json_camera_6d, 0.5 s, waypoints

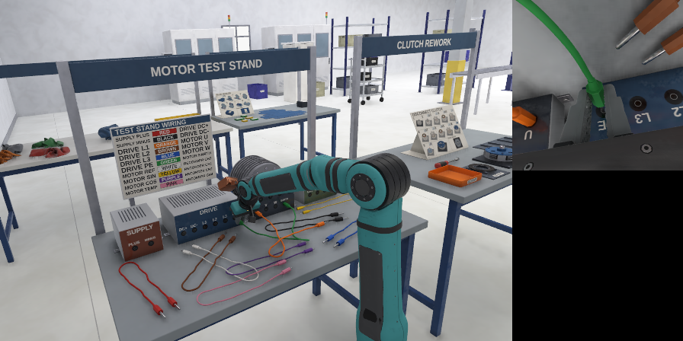R -66 208 1460, -23 65 72, -86 21 -46, 16. Base. Camera 735, -5 -94 -33
{"arm": {"position": [-0.066, 0.208, 1.460], "rotation": [0.456, 0.727, -0.514, -0.860, 0.213, -0.463], "gripper": 0.016}, "base": [0.000, 0.000, 0.000]}

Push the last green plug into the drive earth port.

{"arm": {"position": [-0.074, 0.204, 1.472], "rotation": [0.456, 0.728, -0.513, -0.861, 0.213, -0.463], "gripper": 0.010}, "base": [0.000, 0.000, 0.000]}
